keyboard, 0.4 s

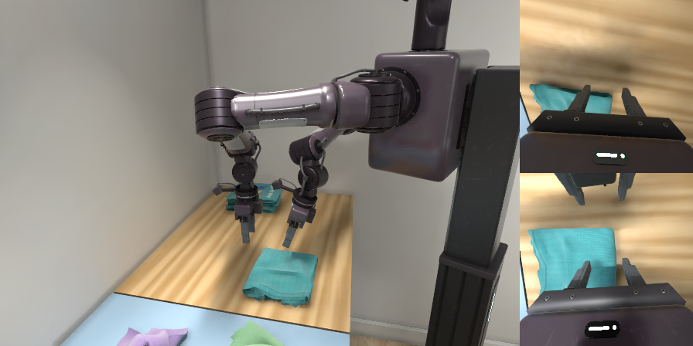R 70 527 893, -32 94 6, 22 1 97, 58. L -50 527 920, 1 100 -1, 21 1 98, 58. Base. Camera 610, -1 34 94, 100 3 0

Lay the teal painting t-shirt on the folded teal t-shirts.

R> d24 f5 s3 k3 l4 x16 L> d28 f4 s2 k3 l4 x17
